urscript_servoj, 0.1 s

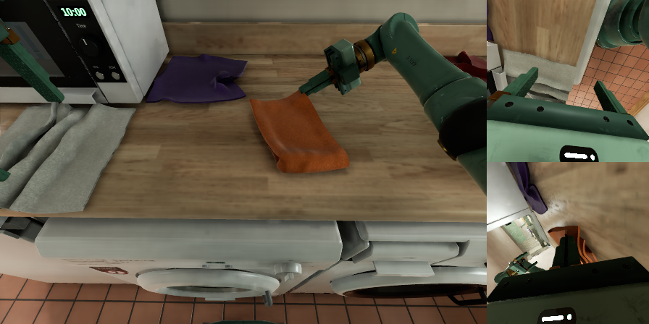R joints 92 22 -56 32 159 -120 50, 659 -157 951, -15 84 -53, -2 -53 -85, 2. L joints 154 62 -103 128 164 -121 17, 372 254 1086, 11 0 -99, -99 1 -11, 108. Torso joints 217. Base. Head 0 52. Camera 197 0 1243, 62 0 -78, 0 -100 0
servoj([1.6055, 0.3765, -0.9801, 0.5581, 2.7678, -2.0890, 0.8659]) # right
rq_move(249) # right
servoj([2.6934, 1.0785, -1.7999, 2.2388, 2.8637, -2.1174, 0.3036]) # left
rq_move(4) # left
set_torso([0.217])
set_base([0.000, 0.000, 0.0000])
set_head([0.0014, 0.9020])

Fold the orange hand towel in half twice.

servoj([1.5913, 0.3752, -0.8907, 0.6066, 2.7113, -2.1118, 0.9316]) # right
rq_move(255) # right
servoj([2.6962, 1.0784, -1.7997, 2.2383, 2.8666, -2.1191, 0.3046]) # left
set_base([0.000, 0.000, 0.0001])
